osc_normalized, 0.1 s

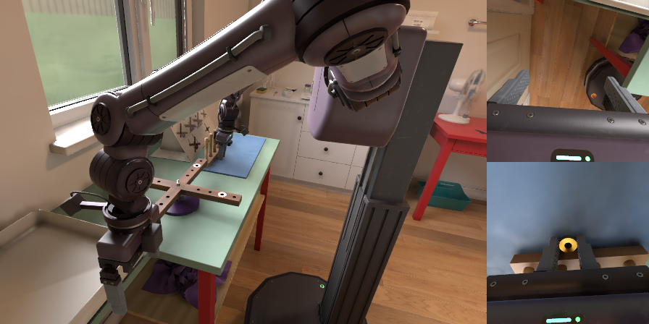R 456 -325 21, 12 -1 -99, 9 100 0, 25. L 424 463 155, 0 0 -100, 0 -100 0, 110. Base. Camera 212 782 568, 11 -89 -45, -98 -16 7

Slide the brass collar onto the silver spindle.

[0.007, 0.003, 0.059, 0.000, 0.000, 0.000, 0.99, 0.000, 0.000, 0.000, 0.000, 0.000, 0.000, -1.00, 0.000, 0.000, 0.000]
